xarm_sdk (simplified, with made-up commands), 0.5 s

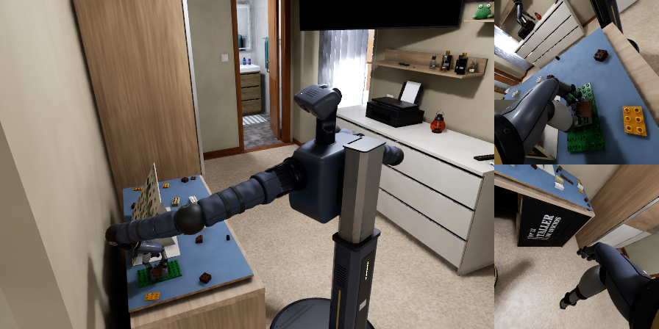R 387 -335 935, 0 0 -100, 86 50 0, 96, tips 15 -12 123, 21 106 124, 4 106 125, -13 107 122, -28 104 102. L 343 597 826, 1 -3 -100, 10 99 -3, 14, tips 9 -29 123, 28 -63 125, 6 -53 124, -10 -43 56, -22 -42 51. Base. Camera -677 967 1681, 71 -58 -40, -65 -76 -5
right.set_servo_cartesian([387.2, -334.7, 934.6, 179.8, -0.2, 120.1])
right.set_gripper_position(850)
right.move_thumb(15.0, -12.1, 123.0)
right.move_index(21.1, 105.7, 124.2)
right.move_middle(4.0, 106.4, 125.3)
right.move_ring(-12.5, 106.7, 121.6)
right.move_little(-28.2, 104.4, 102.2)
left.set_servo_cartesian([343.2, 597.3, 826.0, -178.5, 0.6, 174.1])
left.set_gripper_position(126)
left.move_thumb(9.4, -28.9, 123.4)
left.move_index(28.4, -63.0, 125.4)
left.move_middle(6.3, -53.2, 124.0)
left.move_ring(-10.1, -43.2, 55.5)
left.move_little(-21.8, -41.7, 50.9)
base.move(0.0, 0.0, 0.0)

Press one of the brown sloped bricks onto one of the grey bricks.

right.set_servo_cartesian([387.8, -333.7, 934.7, 179.9, -0.1, 120.1])
right.move_thumb(14.9, -12.0, 123.1)
right.move_index(21.1, 105.6, 124.2)
right.move_ring(-12.6, 106.7, 121.6)
left.set_servo_cartesian([342.0, 597.3, 815.0, -178.6, 0.4, 173.9])
left.set_gripper_position(4)
left.move_thumb(19.2, -65.9, 106.3)
left.move_index(21.1, -42.5, 117.1)
left.move_middle(4.5, -39.8, 114.6)
left.move_ring(-10.3, -42.6, 55.7)
left.move_little(-21.3, -41.7, 51.2)
